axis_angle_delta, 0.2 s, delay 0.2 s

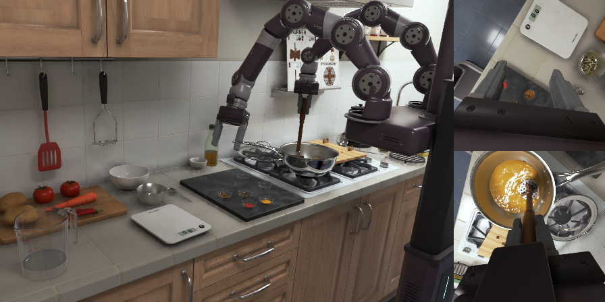R 472 -16 297, 1 0 -100, 73 68 1, 23. L 388 465 238, -17 41 -89, 92 39 0, 70. Base. Camera -587 1306 603, 72 -63 -29, -64 -77 6

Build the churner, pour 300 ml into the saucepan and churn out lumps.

right position: -6.6 -0.1 0.1; rotation: 0.02 0.01 -1.00 29.6; gripper: 0.0
left position: 0.0 0.0 0.0
base: 0.0 0.0 0.0
